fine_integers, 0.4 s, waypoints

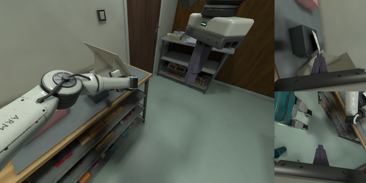R 421 -170 331, 0 0 -100, 98 17 0, 0. L 713 216 120, 58 73 -35, 21 28 94, 0. Base. Head 0 42. Camera 154 0 520, 74 0 -67, 0 -100 0
42107,-17043,33140,-20179,-24055,-22,0,71291,21629,12014,7532,21844,15091,0,0,0,0,-6,7344

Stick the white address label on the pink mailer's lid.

42100,-17058,33141,-20181,-24057,-21,9,69118,20565,24681,11224,18303,12745,0,14,6,1,-10,7341
